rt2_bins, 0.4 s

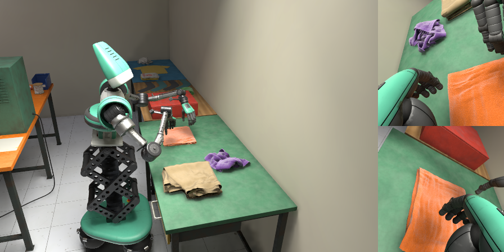R 381 19 921, -1 0 -100, 36 93 -1, 76, tips 15 2 124, 21 92 125, 4 92 125, -13 92 122, -28 94 107. L 545 123 921, 0 0 -100, -33 94 1, 75, tips 15 -2 124, 21 -92 125, 4 -92 125, -12 -93 122, -28 -94 107. Base. Camera 77 -1810 1841, 22 87 -43, 97 -24 1

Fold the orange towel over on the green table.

0 126 164 109 130 128 156 54 128 128 128 128 128 128 128 128 128 128 128 128 128 128 128 131 130 109 126 128 101 54 128 128 128 128 128 128 128 128 128 128 128 128 128 128 128 128 128 128
